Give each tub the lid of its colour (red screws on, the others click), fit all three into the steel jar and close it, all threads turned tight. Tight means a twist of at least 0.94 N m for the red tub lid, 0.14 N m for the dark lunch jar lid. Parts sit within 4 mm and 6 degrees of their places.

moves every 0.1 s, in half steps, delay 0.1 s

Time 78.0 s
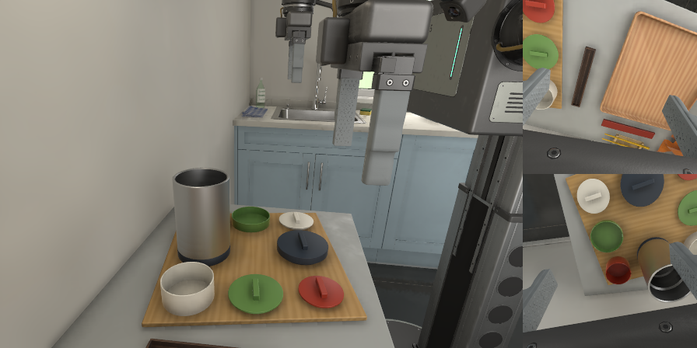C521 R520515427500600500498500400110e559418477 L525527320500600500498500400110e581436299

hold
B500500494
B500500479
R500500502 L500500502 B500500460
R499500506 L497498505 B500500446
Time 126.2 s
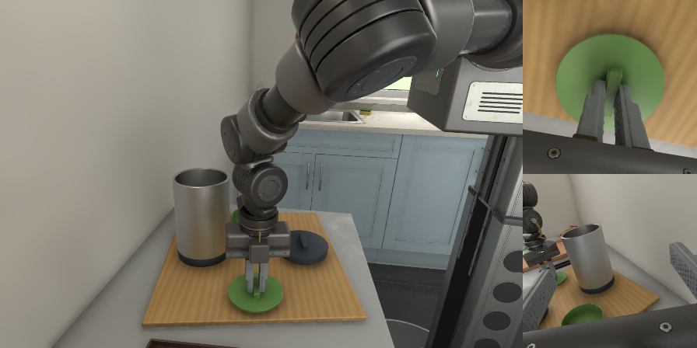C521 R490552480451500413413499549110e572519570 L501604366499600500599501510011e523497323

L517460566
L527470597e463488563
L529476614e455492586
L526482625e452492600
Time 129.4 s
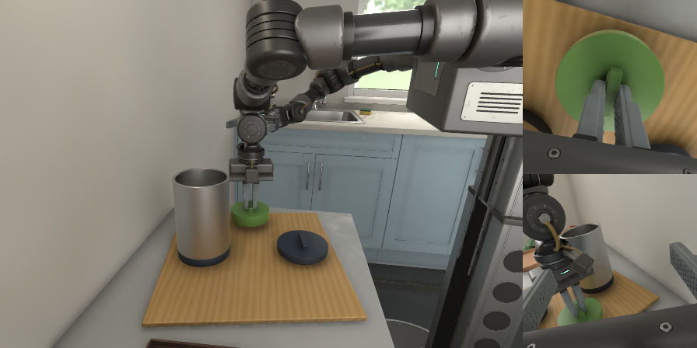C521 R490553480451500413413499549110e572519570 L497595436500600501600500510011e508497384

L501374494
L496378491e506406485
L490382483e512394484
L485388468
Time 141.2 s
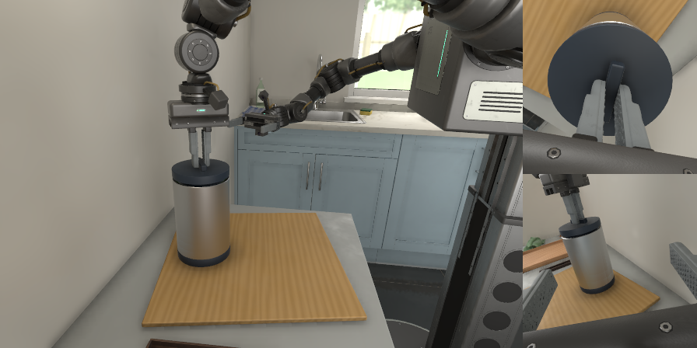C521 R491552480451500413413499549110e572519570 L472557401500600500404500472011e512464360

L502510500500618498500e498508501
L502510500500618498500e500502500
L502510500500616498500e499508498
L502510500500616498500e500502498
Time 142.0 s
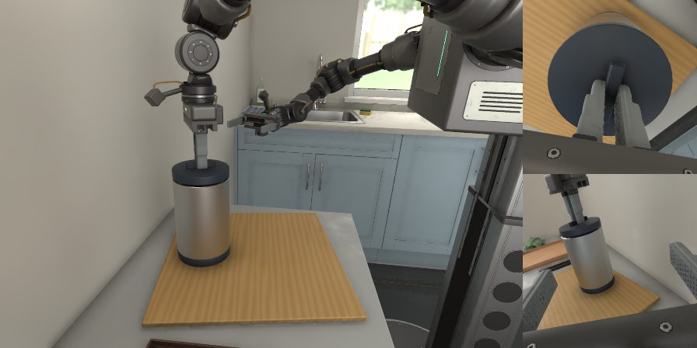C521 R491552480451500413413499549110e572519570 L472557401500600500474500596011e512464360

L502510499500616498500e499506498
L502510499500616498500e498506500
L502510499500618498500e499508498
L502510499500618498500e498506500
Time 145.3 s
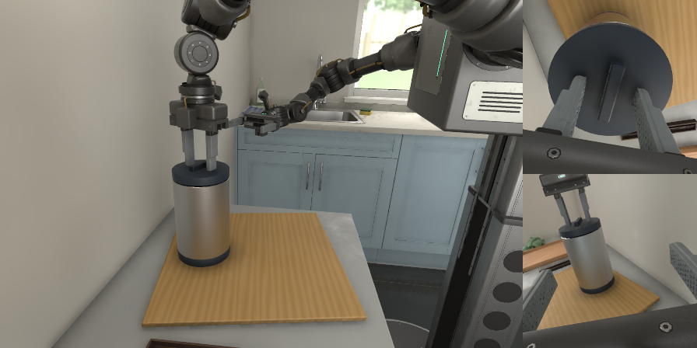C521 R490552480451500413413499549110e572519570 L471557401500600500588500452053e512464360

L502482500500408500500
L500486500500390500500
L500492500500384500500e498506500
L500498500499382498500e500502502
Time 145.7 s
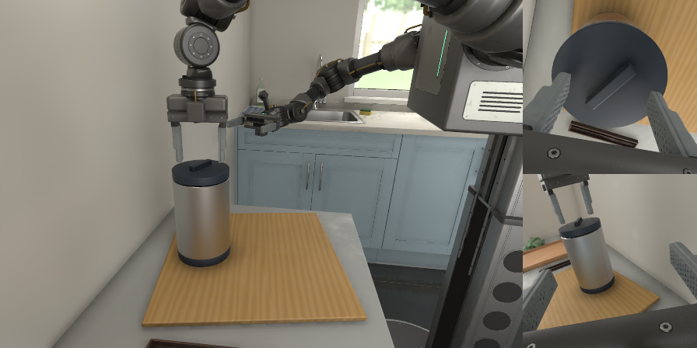C521 R490552480451500413413499549110e572519570 L472554400500600500599500514074e512466358

L500498500498380500500e501496504
L501500502500382500500e500500500
L502500500500380500500e500498502
L500500500500380500500
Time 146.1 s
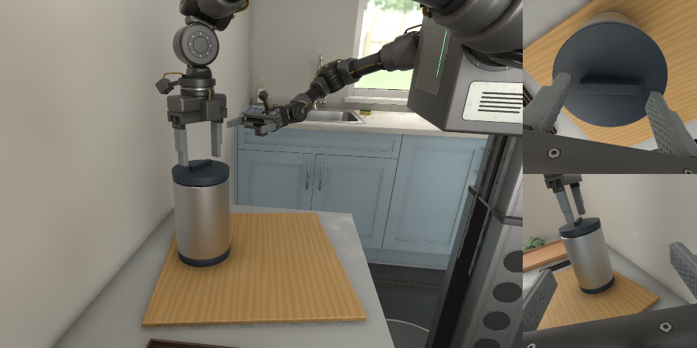C521 R490552480451500413413499549110e572519570 L472554401500600500558500582074e512466358

L500500500500380500500e500500500
L500500500500380500500e500498500
L500498500498382500500
L502500500498380500500e500500502
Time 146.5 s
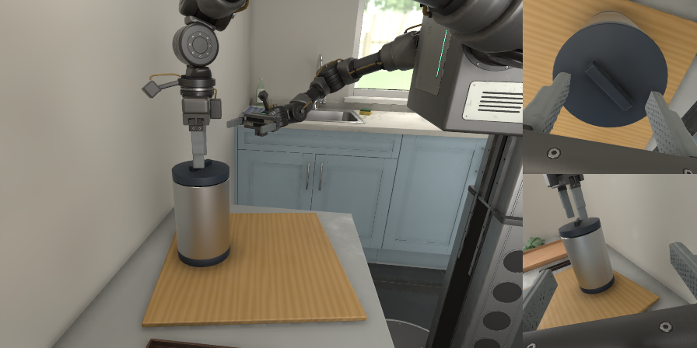C521 R490552480451500413413499549110e572519570 L472554401500600500479500598074e512466358

L500500498498380500500e502496500
L500498500500380502500e502494500
L500500500500380500500e500502498
L500500500500382500500e500500500
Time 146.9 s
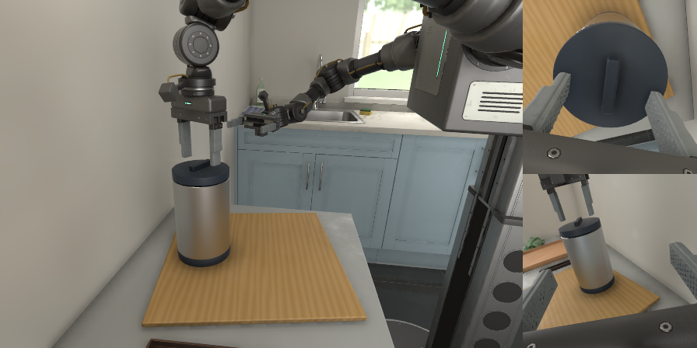C521 R490552480451500413413499549110e572519570 L472554401500600500414500551074e512466358

L500500500500382500500e500500500
L500500500500380500500e500498502
L502506500500380500500
L502510500500384500500e498506501
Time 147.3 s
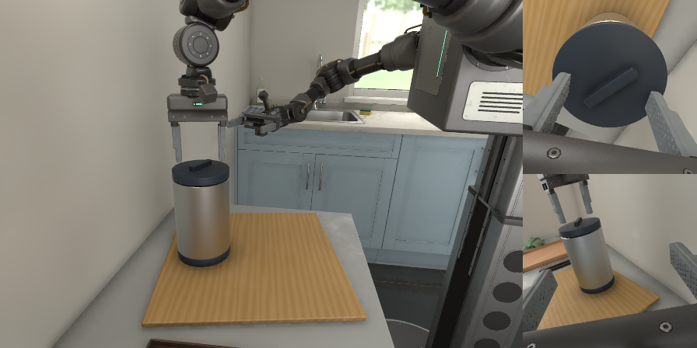C521 R490552480451500413413499549110e572519570 L471554401500600500404500473074e512466358

L500516498498398500500e498510501
L500516500500416500500e496514501
L500514500500442500500e497518497
L500508500500464500473
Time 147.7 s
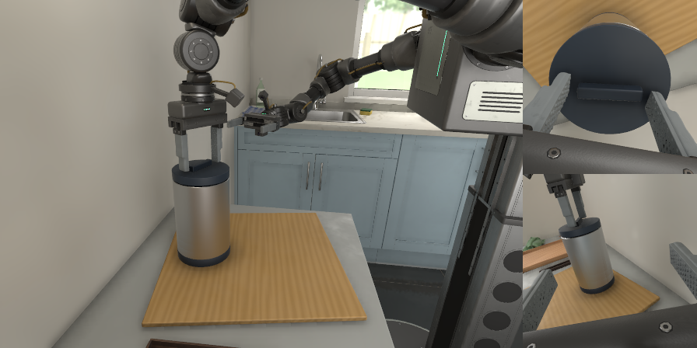C521 R490552480451500413413499549110e572519570 L472557401500600500440500420074e511468358

L500502498500484500500
hold
hold
L500500500
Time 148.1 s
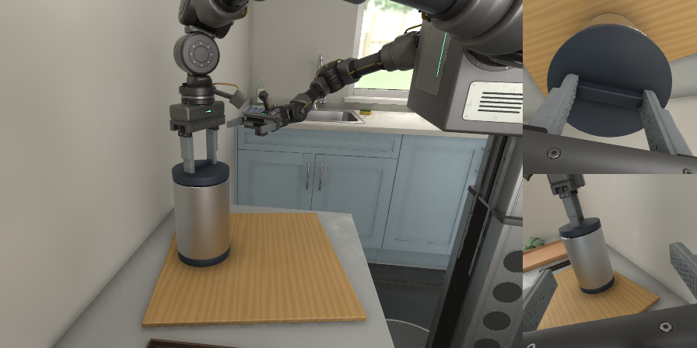C521 R490552480451500413413499549110e572519570 L472557401500600500449500414060e511470357

hold
L500502500500508500500
L500506500500532500500
L500510500500562500500
L500510500500592500500
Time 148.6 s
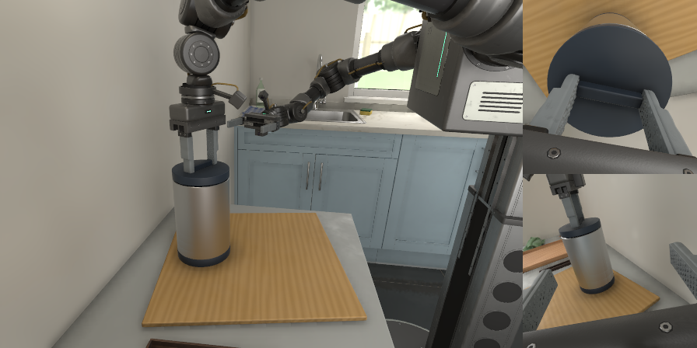C521 R490552480451500413413499549110e572519570 L472557401500600500443500418059e511469358

L500510500500610500500e502482509
L500510500500618500500e504478511
L500510500500620500500e502484509
L500510500500618500500e501496502
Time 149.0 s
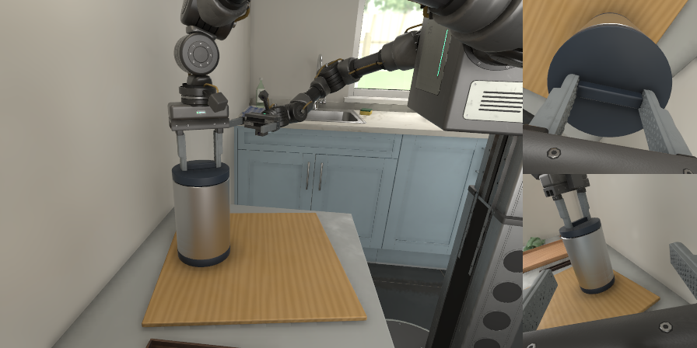C521 R491552480451500413413499549110e572519570 L472558400500600500404500473059e512466359

L502510500500620498500e498506500
L502510500500620498500e498508501
L502510500500620498500e499508498
L502510500500620498500
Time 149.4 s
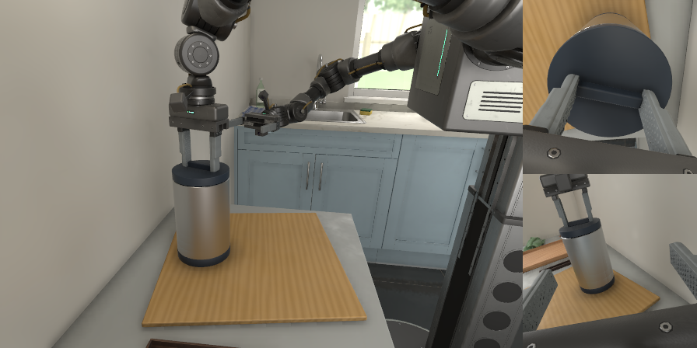C521 R490552480451500413413499549110e572519570 L471558400500600500414500552059e512465360

L502512500500620498500e500502500
L502512500500620498500e500502500
L502512500500620498500e499508498
L502512500500620498500e498508500
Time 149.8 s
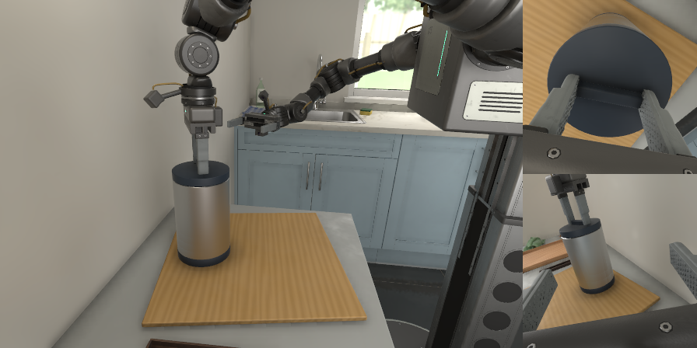C521 R491552480451500413413499549110e572519570 L471558401500600500479500598059e512464360

L502512499500620498500e499508496
L502512499500620498500e498508500
L502512499500620498500e498508500
L502512499500620498500e498506501
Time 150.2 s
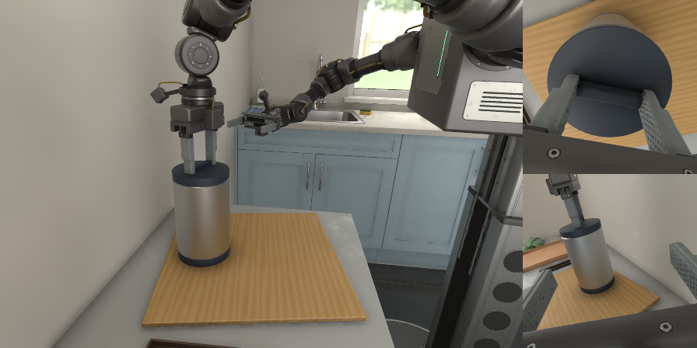C521 R491552480451500413413499549110e572519570 L471558401500600500556500583059e512465360

L502512499500616498500e498508501
L502512499500602498500e498506501
L502512499500584498500e498506501
L500512498500564498500e499508498
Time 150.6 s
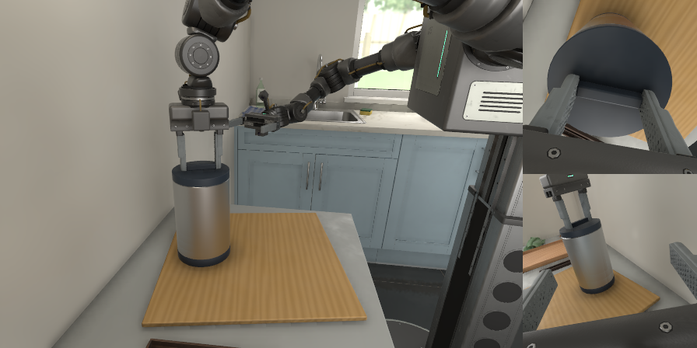C521 R491552480451500413413499549110e572519570 L472558401500600500598500520059e512465360

L500512498499546498500e498510500
L500510498499538498500
L500512498500538498500
L500512498498538500500
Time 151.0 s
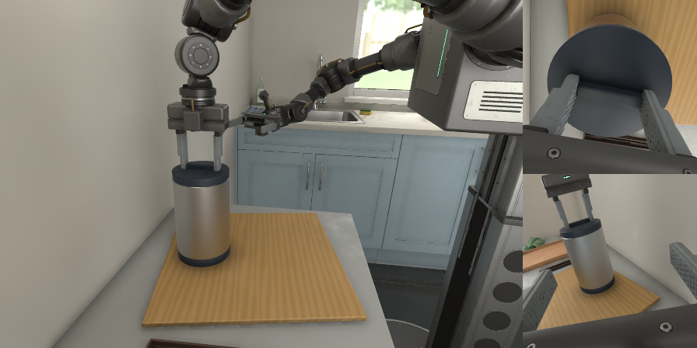C521 R491552480451500413413499549110e572519570 L472558401500600500599500485059e512465360

L500512498498536500500
L500512498500528498500e498510500
L500510498500520500500e497514497
L498502500500500500500e500500500
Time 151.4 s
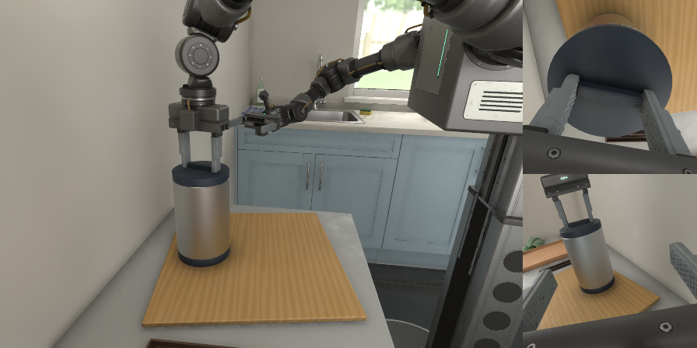C521 R491552480451500413413499549110e572519570 L472558401500600500593500464059e512464360

hold
hold
hold
hold
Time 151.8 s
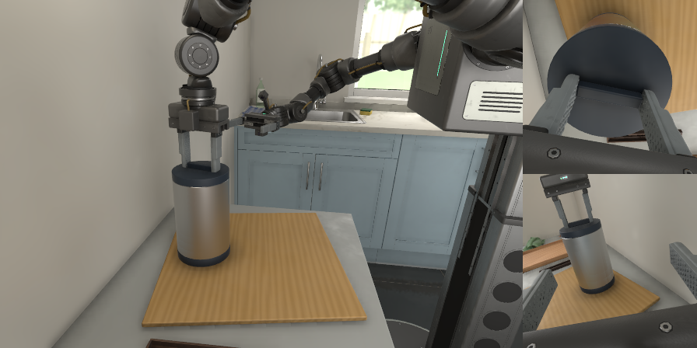C521 R490552480451500413413499549110e572519570 L472558401500600500593500464059e512464360

L499502498500500500517
hold
hold
hold
hold
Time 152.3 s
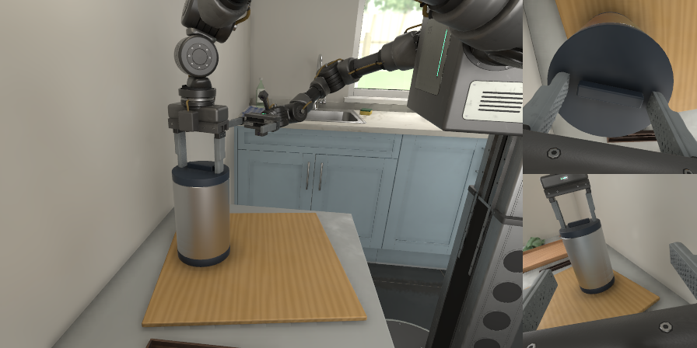C521 R490552480451500413413499549110e572519570 L471558401500600500593500464076e512464360

L500486500
L501466502
L507444504
L518430504
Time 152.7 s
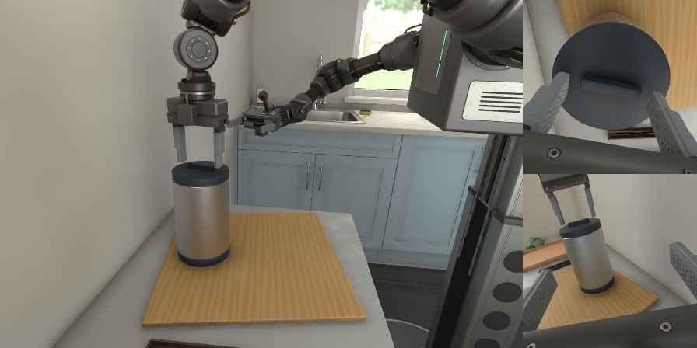C521 R490552480451500413413499549110e572519570 L471554401500600500593500464076e512463360

L535430506
L553442510
L555462511
L543476508
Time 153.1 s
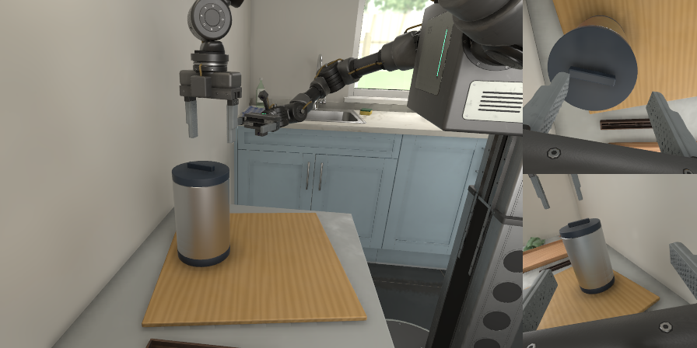C521 R490552480451500413413499549110e572519570 L479542402500600500593501464076e516454357

L526490504
hold
L502500500
hold
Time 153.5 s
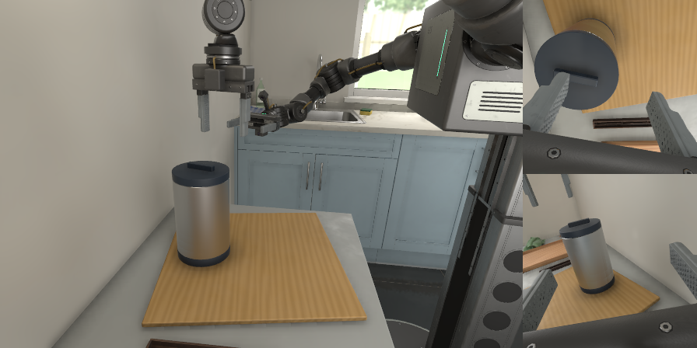C521 R490552480451500413413499549110e572519570 L483540403500600500593500464076e518452354

hold
hold
hold
hold
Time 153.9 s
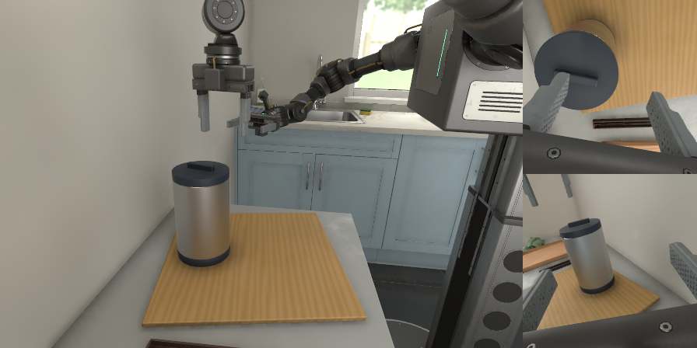C521 R490552480451500413413499549110e572519570 L484540403500600500593500464076e518452354

hold
hold
hold
hold
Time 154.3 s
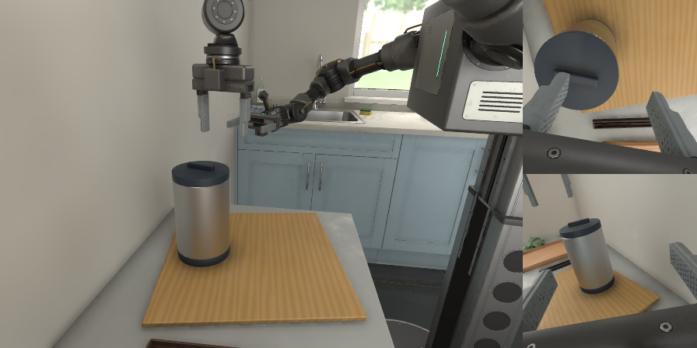C521 R490552480451500413413499549110e572519570 L484540403500600500593500464076e518452354

done
